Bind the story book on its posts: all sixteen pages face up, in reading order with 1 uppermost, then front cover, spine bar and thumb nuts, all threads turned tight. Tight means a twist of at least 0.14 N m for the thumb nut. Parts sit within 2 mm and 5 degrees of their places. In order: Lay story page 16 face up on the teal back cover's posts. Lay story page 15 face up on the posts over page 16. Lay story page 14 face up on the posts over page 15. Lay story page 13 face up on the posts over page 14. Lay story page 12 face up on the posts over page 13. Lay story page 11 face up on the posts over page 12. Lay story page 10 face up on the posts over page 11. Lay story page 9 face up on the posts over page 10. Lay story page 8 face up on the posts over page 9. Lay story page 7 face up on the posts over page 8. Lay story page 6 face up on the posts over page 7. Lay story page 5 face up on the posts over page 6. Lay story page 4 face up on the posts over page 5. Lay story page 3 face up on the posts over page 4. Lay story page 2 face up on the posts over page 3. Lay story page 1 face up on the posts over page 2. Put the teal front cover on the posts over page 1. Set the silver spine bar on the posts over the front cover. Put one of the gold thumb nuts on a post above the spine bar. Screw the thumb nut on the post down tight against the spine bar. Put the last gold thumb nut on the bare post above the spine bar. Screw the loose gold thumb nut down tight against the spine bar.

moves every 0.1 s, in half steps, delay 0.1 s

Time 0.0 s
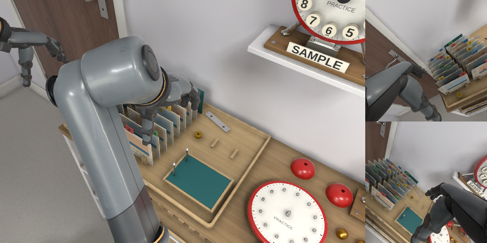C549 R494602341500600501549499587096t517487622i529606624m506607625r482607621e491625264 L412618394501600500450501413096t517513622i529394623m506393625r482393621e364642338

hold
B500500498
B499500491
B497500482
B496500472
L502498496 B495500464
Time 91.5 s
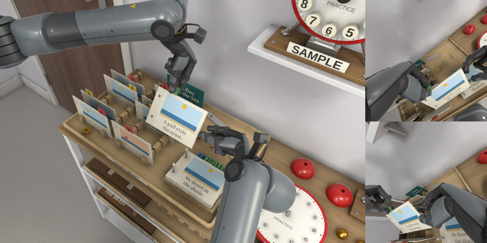C549 R518633357418517555555548568017t516530624i525564625m506564625r487540567e500630235 L497620381472587460450451429000t517460623i524447625m506447624r487458557e409583372

R479498512t500506500m500494500
R484498512t500506500i499494500m500494500
R489500508t500505500i499494500m500494500
R492500503t500505500i499494500m500494500
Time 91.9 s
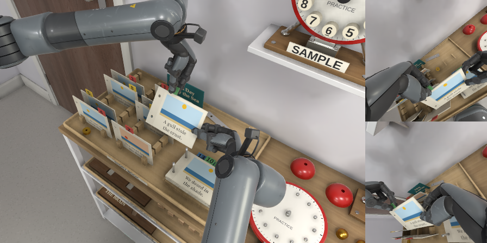C549 R514633360417516554554549568003t517537624i524557625m506557625r487540567e499631236 L497620381472587460450451429000t517460623i524447625m506447624r487458557e409583372

R494500502t501506498i500496498m500497498
Rt502518493i499491496m500493496r500501498
R497500502t504529485i499486493m500489492r500500497
Rt505531483i499483492m500486492 Lt506470485i498519491m500514493r500499499
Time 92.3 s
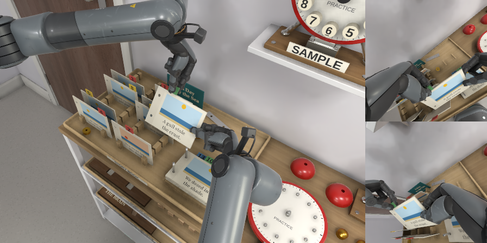C549 R513633360417516554554549568000t517539624i524555625m506554624r487540566e499631236 L497620381472587460450451429000t517460623i524447625m506447624r487458557e409583372

Rt505531484i499482492r500500497
Rt505530485r500500497
Rr500500497
Rr500500497 Lt504477490i499515494m500510495
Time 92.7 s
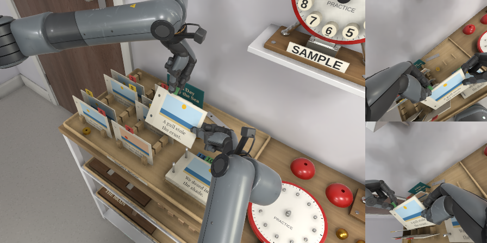C549 R513633360417516554554549568000t516541623i524555625m506554624r487540562e499631236 L497620381472587460450451429000t517460623i524447625m506447624r486457556e409583372

Lt501492497i500505498m500504498
Rr500501497 L500498500t500501500i500499500m500499500
Lt500501500
L501496502t500501500i500498500m500498500
Rr500501499 L505484506t500501500i500498500m500498500
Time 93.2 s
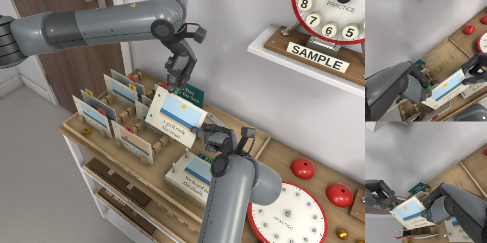C549 R513633360417516554554549568000t516541623i524555625m506554624r487541558e499631236 L497619381472587460450451429001t517462623i524445625m506446624r486457556e409583371

L506470515502500499500t500505500i501491501m500494500r500501502
R504500495495500504500 L492476530508500494500t500506500i501494500m500494500r500501505
R509502489487500507500 L472492543515500489500t500504500r500501505
R513504483480500510500 L449514552521500485500r500501505
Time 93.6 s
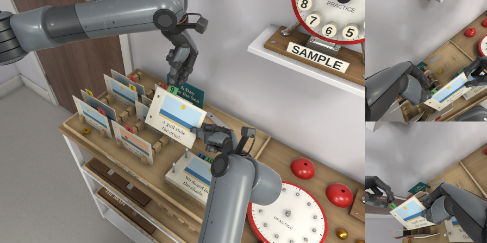C549 R514633359417516554553552567000t516541623i524555625m506554624r487542557e500630236 L497615386474590464448456427012t517467623i525439625m506440624r487458559e406582374

R513506481475502510500 L433532554524500482500r500501505
R516508478472502513500 L427542553526500481500r500501505
R521508475471502514500 L429542551526500481500e389530524
R523510471469502515500 L430542550526500481500e393520516
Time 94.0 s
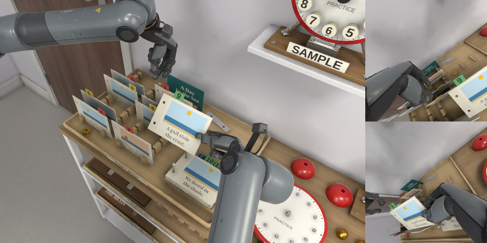C549 R516635356416518552549566557000t516541623i524555625m506554624r487542557e503627235 L485621397485597479444475421013t517468623i525438625m506439624r487459565e389588380

R522510472469502515500 L432544549526500481500e396520506
R520508473469500515500 L433544548524500482500e403526496
R521508475469500515500 L438544547524500485500e411520490
R521514475467502516500 L453548537517500490500
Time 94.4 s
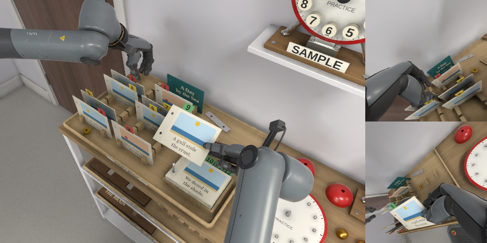C549 R521637350415520548541583539000t516541623i524555625m506554624r487542557e507622236 L470631409499600499442498418013t517468623i525438625m506439624r487459566e365593381

R523518474466502515500 L468550523511500492500
R523526474469502515500 L484544512
R521534475471502514500 L495532504502500499500
R516538478474500512500 L500516500
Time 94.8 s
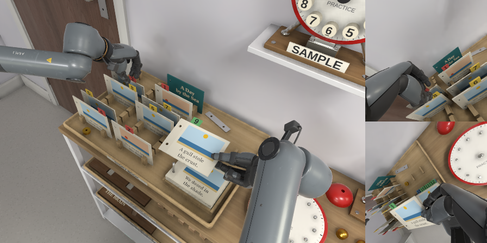C549 R526641344413521545531594516000t516541623i524555625m506554624r487542557e511617240 L463641415506599508443510419013t517468623i525438625m506439624r487459566e355597379

R514536482480500510500 L500504500
R509532486485500506500
R507524490488500504500
R504512495
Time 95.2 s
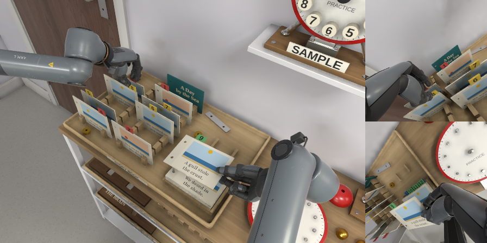C549 R529649340411521542523597501000t516541623i524555625m506554624r487542557e512615244 L463643415506599508443510419013t517468623i525438625m506439624r487459566e355598379

R500502497498500501500 L500500500
R499500498
hold
hold
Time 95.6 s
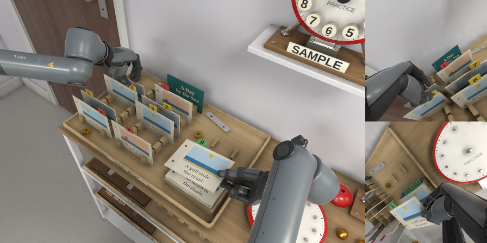C549 R529651339411521541522598498000t516541623i524555625m506554624r487542557e512615245 L463643415506599508443510419013t517468623i525438625m506439624r487459566e355598379

R501504502500502500500
R501510502
hold
hold
R500500500
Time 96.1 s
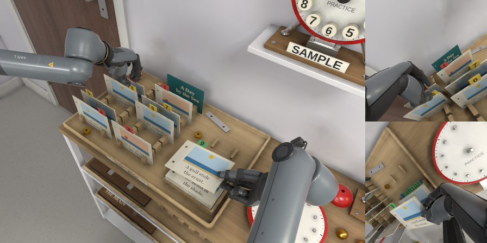C549 R530652339412521542522597498000t516541623i524555625m506554624r487542557e511615245 L463643415506599508443510419013t517468623i525438625m506439624r487459566e355598379

hold
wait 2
R500504500t506530485i498481491m500487493r500501499 L500512500
R499508498 L498522501
R499514498 L498530501
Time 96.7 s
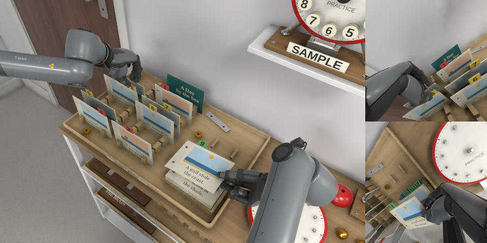C549 R530653339412521542522597498000t516541623i524555625m506554624r486543557e511615245 L463645415506599508443510419013t517468623i525438625m506439624r487459566e355598378

R500518500 L500528500t500498500i500505499m500502500
R500518500 L499520498t500496500i499507499m500505500
R500518500 L499512498t500496500
R499518498 Lt500496500i500505500m500505500
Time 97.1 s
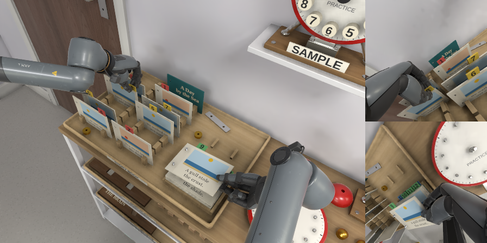C549 R530656339412521542522598498000t517541623i524555625m506554624r486543556e511616245 L463650415506599508443510419007t517466623i524443624m506442625r487459566e355601378

R497518500 Lt500496500i500504500m500505500
R498512501 Lt500496500m500505500
L500500500t501496499m500502499
Lt502483494i499508497m500506496r500500498
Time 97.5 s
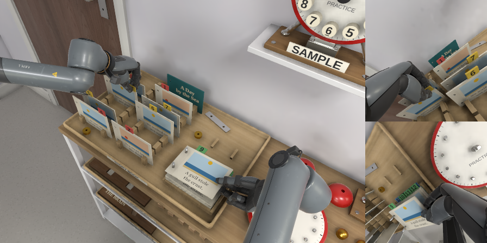C549 R530660339412521542522598498000t517541623i524555625m506554624r486543556e510617246 L463650415506599508443510419000t516463624i524447625m506446625r487459566e355601377

Lt504472486i499514493m500512492r500500497
Rt504523490i499486494m500490495 L500496500t504470484i499516492m500514492
R497500500499502498500t501508497i500495498m500496498 L500480500t505470485i499517492m500515492r500500497
R497500500496502495500t500499500i500501500m500501500 L500458500r500500497
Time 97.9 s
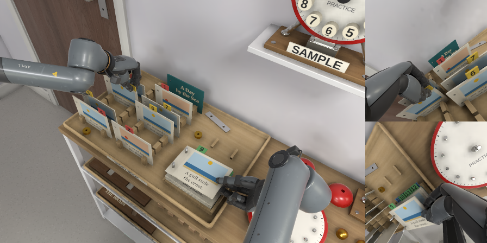C549 R530660339412521542522597497000t516541623i524555625m506554624r486543556e510617246 L463649415506599508443510419000t516460622i524447624m506447624r487459564e355601377

R496500501494500492500t500499500i500501500 L501436502498500501500
R493500500494500492500t500499500i500502500m500502500 L502420506497500502500r500500497e508462514
R493498500495500494500t500498500i500502500m500502500 L504410509494500505500e514452517
R497500500495500494500t500494500i500505500m500506500r500499502 L510402510490500507500
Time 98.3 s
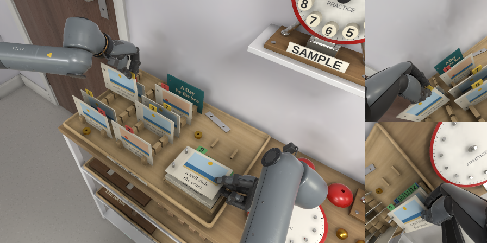C549 R529660339413527542527596493001t516539623i524557625m506556624r486543556e510617245 L463635416505600506442508419000t516460623i524447624m506447624r487459560e356596379

R502502499492500489500t500493500i500505500r500499505 L522406499487500509500m500514492r500499498
R505504496487500482500t500495500r500499505 L537420483484500512500
R510506493485500479500i500501499r500499505 L555454460482500513500
R515508489484500477500r500499505 L568486441484500512500r500499499
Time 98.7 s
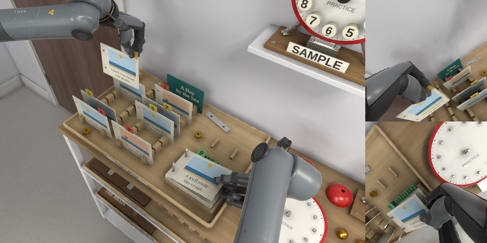C549 R530661338418542538539591485013t516532623i525562625m506562624r487542561e511616244 L471616412496600494442493419000t516460623i524447624m506447624r487458558e369586383

R518504487486500481500i500499500r500499505 L574504432484500512500
R518496487492498486500t501497500i500502500m500502500 L576508431484500512500e592492488
R511484492504496492500 L576506431484500512500e590488482
R508470497514496495500i500502500e507492475 L573506430484500512500e590490474
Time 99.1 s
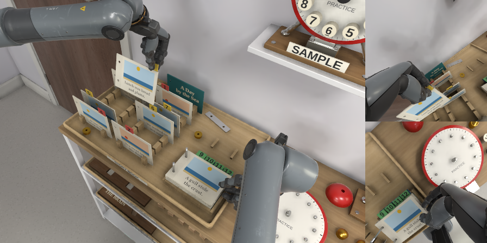C549 R533661336423553535549585480015t517531623i525563624m506563624r487541566e512614243 L485617399488598483443479420000t516460623i524447624m506447624r487458557e384586381

R507454500524496495500 L573506430484500512500e590488467
R507442503531494495500 L573506430484500512500
R505442504535492494500 L571508431485500511500
R503446508535492494500 L570506432485500511500
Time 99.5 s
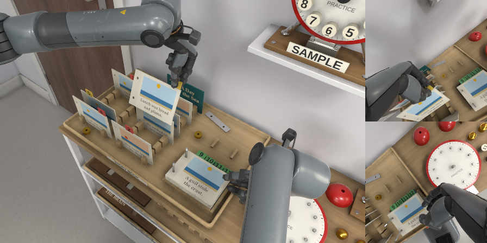C549 R535651336423549542553585498018t517530623i525564624m506564624r487541566e513613237 L501618383479593471446464424000t516460623i524447624m506447624r486458557e405583374

R494456516535492494500 L561506441487500509500
R486464522535492494500 L549506452489500505500
R478474528534492495500 L535504467492500503500
R471480535535492494500 L523500481495500504500
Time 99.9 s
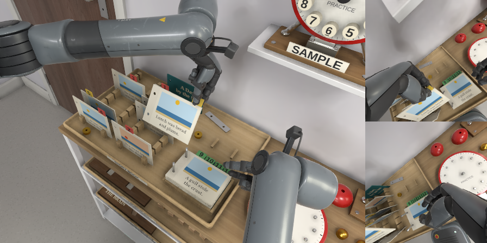C549 R533641341422539549556578527018t517530623i525564624m506564624r487541566e511616230 L514620370473588462449453428000t516460623i524447624m506447624r486458557e424579359

R468482538535492494500 L511500492
R471484535535492494500
R473484534535494494500 L502500499
R470486534534494495500
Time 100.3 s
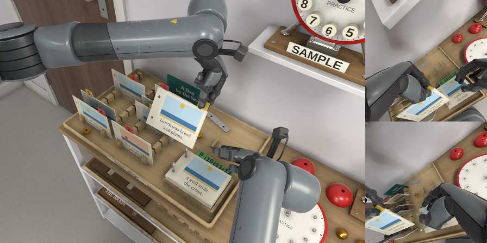C549 R527637348421531553558567547018t517529623i525564624m506564624r487541566e508621230 L515620369472588461449452429000t516460623i524447624m506447624r486458557e426578357

R472484533533494494500
R473484532531494495500
R480488527525494497500
R486494518518496497500
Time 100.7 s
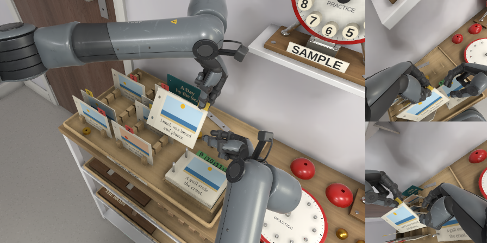C549 R521633356419520555557550565018t517530623i525564624m506564624r487541566e502628233 L516620368472588461449452428000t516460623i524447624m506447624r487458557e426578357

R493496507
hold
hold
R500500500500500500500
hold
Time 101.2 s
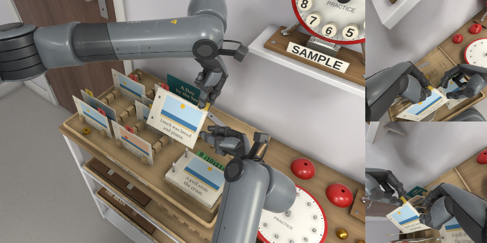C549 R520633357419519556557547567018t517529623i525564624m506564624r487541566e501629233 L516620368472588461449452428000t516460623i524447624m506447624r486458557e426578357

R496498495500498500500
R494496492500494500500
R489498498
R483498507t500501500i500498500m500498500 Li499518491r500499499
R478500514t500504500i500496500m500496500
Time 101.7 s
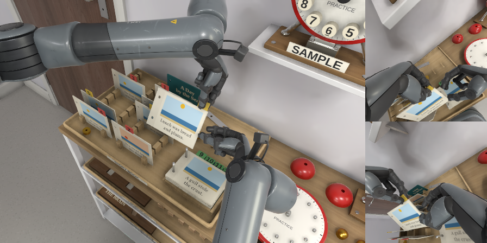C549 R518633357418519554555547569018t517530623i525564624m506564624r487541566e501629233 L516620368472588461449452428000t516460623i524447624m506447624r486458557e426578357

R479500515i500496500m500496500
R484500512i500496500m500496500
R487500507t500503500i500495500m500496500
R492500503m500496500
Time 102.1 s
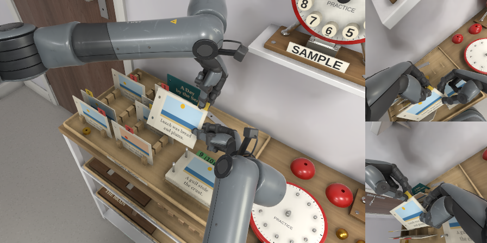C549 R514633359418519553555547569009t517533623i525559625m506559624r487541566e500629234 L516620369472588461449452428000t516460623i524448624m506447624r486457556e426578357

R494500502t499503500i500495500m500495500
Rt499503500i500495500m500495500
Ri500495500m500495500
R498500501t500503500i500500499m500497500
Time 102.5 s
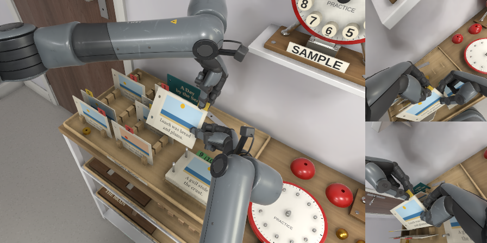C549 R513633360418519554555547569002t517536623i524555625m506554624r487541566e500629235 L516620368472588461449452428000t516460623i524448624m506447624r486457556e426578357

Rt501505498i500496498m500498498
Rt502518494i499490496m500493496r500500498
Rt504528487i499484493m500487492r500500497
Rt504530486i499483493m500486492 Lt504477490i499513494m500510494
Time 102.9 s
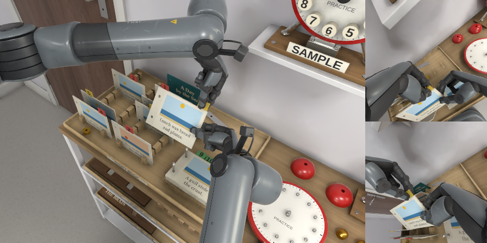C549 R513633360418519553555547569000t517538623i524554625m506552624r487541565e500630235 L516620368472588461449452429000t516460623i524448624m506447624r486457556e426578357

Ri499482492m500486492r500500497 L500498500t501492497i500505498m500504498
Rr500500497 Lt500501500i500499500m500499500
L500498500t500501500i500499500m500499500
Rr500500497 L501496502t500501500i500498500m500498500
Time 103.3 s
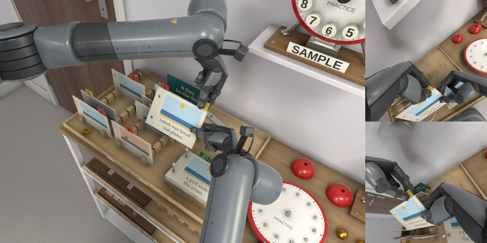C549 R513633360418519554555547569000t516539623i524553625m506551624r487541561e500630235 L516620369472588461449452428000t516463623i524446625m506446624r486457556e426578357

L504480509t500501500i500498500m500498500
R499500498498500501500 L506466518502500499500t500505500i501494500m500494500r500501502
R504500495492500503500t505529485r500501498 L492480530510500493500r500502505
R509502489487502507500 L473502542519500486500t501503500m500495500r500503506
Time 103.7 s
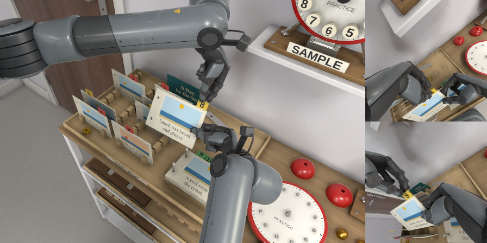C549 R513633360417519553555548568000t516539623i524553625m506551624r487541559e500629235 L517615371473589462449454428007t516465623i524442624m506442624r486457557e428575355

R512506486481502508500 L452526550526500481500i500498500r500502507e414542582
R514506482477502512500r500501498 L442542549529500479500i500499500r500501505e400548577
R516506478473502514500 L438550544529500479500r500500504e397548562
R520510473469502515500 L440550540529500479500
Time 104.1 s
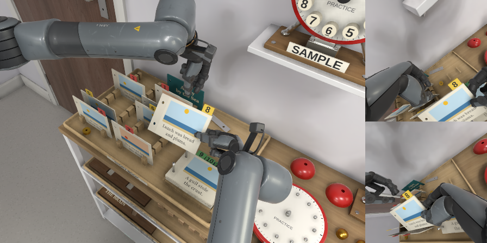C549 R516634356417520551551564557000t516539622i524553625m506551624r486542557e504626234 L505624384488598484444480420012t517467623i525439625m506439624r487460565e405585373

R522510472467502516500 L443548541529500479500
R523508474467502516500 L445550540528500480500
R521508475469502515500 L455554533521502485500
R521510475469502515500 L468558523516502488500
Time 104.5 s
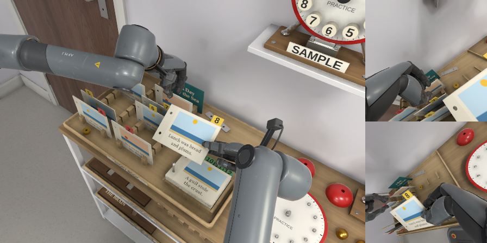C549 R521637350415522548542582538000t516539622i524553625m506551624r486542556e509620236 L494635393503600504442505419012t517467623i525439625m506439624r487460566e386594379

R523514474470502517500 L484550512510500493500
R523518474468502518500 L494538505
R521528475469502515500 L498520501
R520534476471502514500
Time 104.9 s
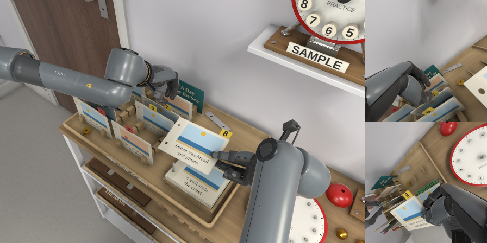C549 R525640345413521545533592520000t516539622i524553625m506551624r486542556e511617238 L491643395506599508442510419012t517467623i525439625m506439624r487460566e382598378

R516538478473502514500
R513538481478502511500
R511532487483500507500
R506524491489500505500
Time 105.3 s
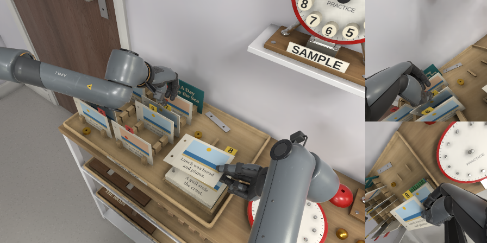C549 R529649340411521541523597500000t516539622i524553625m506551624r486542556e512614243 L492643395506599508442510419012t517467623i525439625m506439624r487460566e383599378

R502512496494500502500
hold
hold
R499506498503502498500
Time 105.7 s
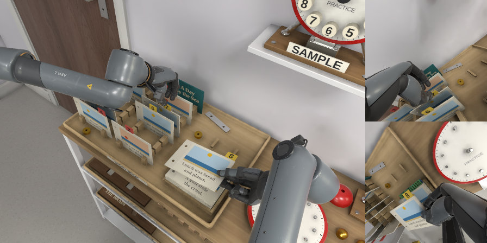C549 R529651339411521541522597497000t517539622i524553625m506551624r486542556e512614244 L492643395506599508442510419012t517467623i525439625m506439624r487460566e383598378

R498510497506504498500
R499508498506504498500
hold
hold
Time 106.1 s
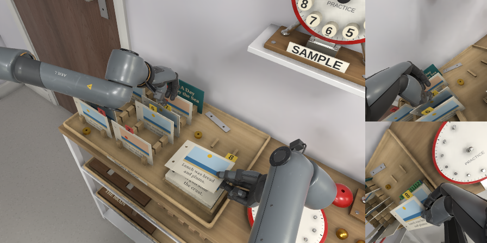C549 R529652339413521544524597500000t517539622i524553625m506551624r486542556e512615242 L492643395506599508442510419012t517467623i525439625m506439624r487460566e383598378

hold
R499506498 L499510498
R499510498 L498522497
R498516501 L498528497e499506498
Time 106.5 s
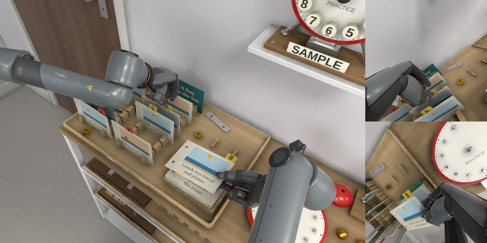C549 R529653339413521544524597500000t516539622i524553625m506551624r486542556e511616242 L491644395506599508442510419012t517467623i525439625m506439624r487460566e383599378

R498518501 L499528498t500499500i500502500m500502500
R500518500 L498520501t500497500i500505500m500504500
R500518500 L500512500m500504500
R498518501 Lt500497500i500505500m500505500
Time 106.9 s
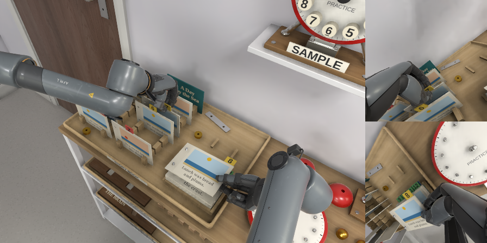C549 R529657339413521544523597500000t517539622i524553625m506552624r486542556e511617243 L491650395506599508442510419008t517466623i525442625m506441624r487460566e382601378

R498516501 Lt500497500i500505500m500505500
R497510500 Li500505500m500505500
Lt500497501m500504500
R498500501 Lt500495499i500503499m500502499
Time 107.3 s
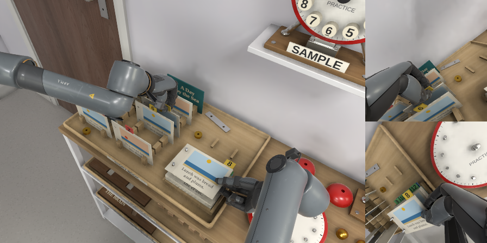C549 R529660339413521544523597500000t517539622i524553625m506552624r486542556e510618243 L491650395506599508442510419000t517464624i524447625m506447625r487460566e382601378

L498500501t502483493i499508496m500507496r500500498
Lt504472486i499514493m500512492r500500497
Lt504470484i499516492m500514491
R498498501499500498500t502515494i499490496m500493496 L498488501i499517492m500514492r500500497
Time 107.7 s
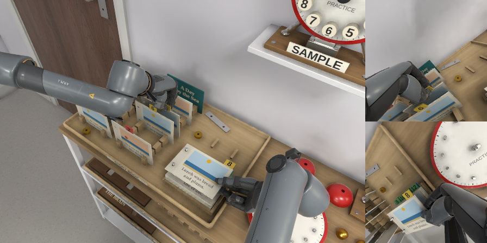C549 R529660339413521544523597500000t517539622i524553625m506552624r486542556e510617243 L491650395506599508442510419000t517461623i524448624m506447624r487460564e382601378

R497498500498500497500t501500500i500499500m500499500 L499468498r500500497
R497498500496500495500t500499500i500501500m500501500 L500444500t505471486
R498498501495500494500t500499500i500502500m500502500 L502426503497500502500r500500497
R496498501494500492500t500499500i500502500 L505410506495500506500e515454511
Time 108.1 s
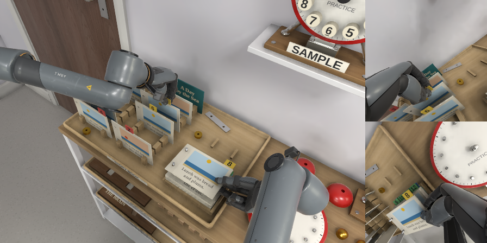C549 R529660339413524543526597498000t517537623i524555625m506553625r486542556e510617243 L491641395506599508442510419000t516460622i524448624m506448624r487460561e382599378

R492498499494500492500t500498500i500502500m500502500 L507398510490500507500e523444511
R493500497492500489500t500494500i501508500m500508500r500499504 L514404505485500511500r500499498e532450504
R499502496488500484500t500494500i501506499r500498506 L523418491481500514500e554452496
R506504495486500481500t500497501i500504500m500505500r500497507e511484495 L533448471476500518500
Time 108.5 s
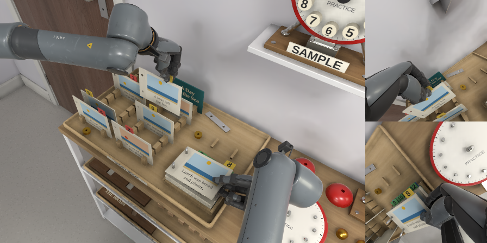C549 R528660339415533541534594493009t517534623i525560625m506558624r487542558e511617242 L493621396500600499442499418000t516460622i524448624m506448624r487459558e387588380

R511508492484500477500r500499506 L541482451472500520500r500499499
R516506488485500479500r500500504 L544506441471500521500
R519502486488500484500r500501503 L543512440471500521500
R517490490497498490500t500498500i500502499m500503500r500500502 L539512445472500520500
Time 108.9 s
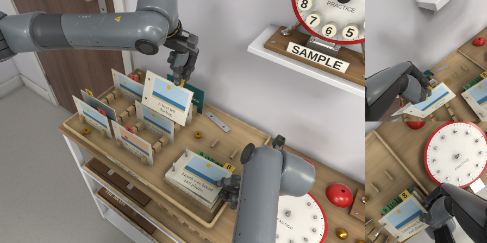C549 R531662337422551537548586483013t517532624i525562625m506561624r487540565e513614241 L502618384484596478444473421000t516460622i524448624m506448624r487458557e403582375

R511478495510496493500 L534510451477500516500
R507462500521496495500i500502500 L526508461482500513500
R506448501526494496500 L517504473487500509500
R505442504531492495500 L510502483494500505500
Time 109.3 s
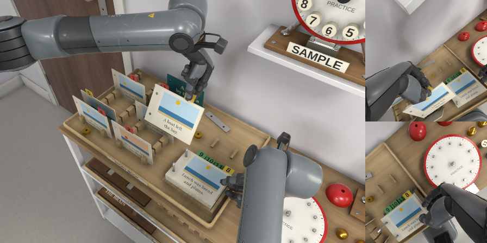C549 R534656336424551540553585492017t516530624i525564625m506564624r487540567e514613237 L508620374473589462449454428000t516460622i524448624m506448624r487458557e417580366

R503444508534492495500
R498450511534492495500 L500500500
R491460519534492495500
R484470526535492494500
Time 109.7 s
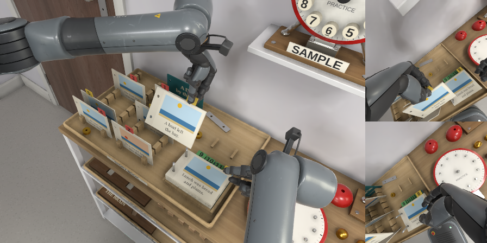C549 R534644338423544547556581516018t516530624i525564625m506564624r487540567e513613230 L509620372472588461449452429000t516460622i524448624m506448624r487458557e420579364

R476478532535492494500
R471482535534492495500
R471484535534492495500
R472484537534494495500
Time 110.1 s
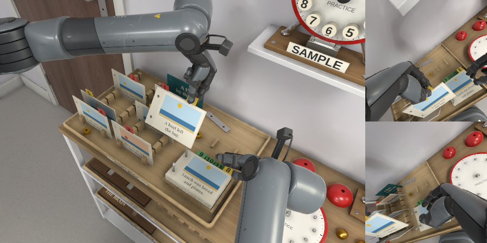C549 R529639345422534552558571540018t516530624i525564625m506564624r487540567e510618228 L509620372472588461449452428000t516460622i524448624m506448624r487458557e420579364

R474484536534494495500
R473484534533492494500
R473486534533492494500
R477486529526494496500
